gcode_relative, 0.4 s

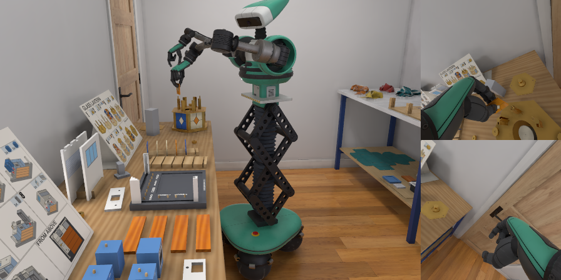R 399 -452 339, 0 0 -100, 99 -15 0, 19, tips 15 24 124, 15 71 125, 6 43 74, -10 40 66, -22 39 59. L 452 -116 255, 3 1 -100, -99 -10 -4, 0, tips 15 -39 124, 23 -53 126, 7 -53 125, -10 -38 58, -22 -42 51. Base. Camera 823 1744 513, -27 -92 -30, -96 29 -2

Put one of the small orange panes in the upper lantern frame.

T1 G91 G1 X0.0 Y0.0 Z0.0 A0.0 B0.0 C0.0 S18.6
T2 G91 G1 X0.0 Y-0.5 Z-5.9 A-0.1 B-0.1 C0.2 S0.0
